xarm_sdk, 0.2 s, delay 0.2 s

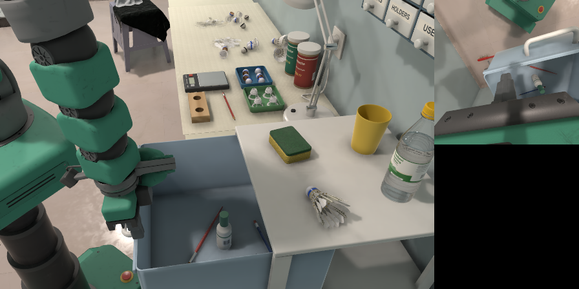R 74 -385 896, 3 -10 -100, 74 67 -4, 0. Camera -159 -747 1434, 62 47 -64, 60 -80 -1
arm.set_servo_cartesian([74.1, -384.6, 895.9, -177.5, 5.1, 132.4])
arm.set_gripper_position(0)

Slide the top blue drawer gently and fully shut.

arm.set_servo_cartesian([25.6, -372.9, 858.1, -178.4, 1.7, 134.9])
